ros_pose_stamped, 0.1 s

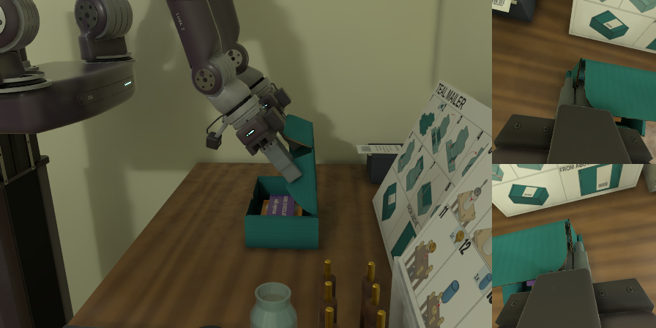R 518 -92 948, 61 -1 -79, -3 -100 -1, 6. L 515 96 952, 59 0 -81, 1 -100 1, 6. Base. Camera 565 -874 1225, -16 94 -31, 99 15 -4
right_pose: {position: {x: 0.5178, y: -0.0919, z: 0.9480}, orientation: {x: 0.947, y: -0.014, z: 0.321, w: 0.001}}
right_gripper: {position: 0.0060}
left_pose: {position: {x: 0.5149, y: 0.0959, z: 0.9517}, orientation: {x: 0.951, y: 0.009, z: 0.308, w: 0.003}}
left_gripper: {position: 0.0060}
base: {forward: 0.0000, left: 0.0000, turn_left: 0.000}

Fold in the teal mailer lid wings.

right_pose: {position: {x: 0.5075, y: -0.0900, z: 0.9412}, orientation: {x: 0.926, y: -0.031, z: 0.375, w: 0.002}}
right_gripper: {position: 0.0000}
left_pose: {position: {x: 0.5063, y: 0.0905, z: 0.9471}, orientation: {x: 0.935, y: 0.053, z: 0.351, w: -0.013}}
left_gripper: {position: 0.0000}
base: {forward: 0.0002, left: 0.0000, turn_left: 0.000}
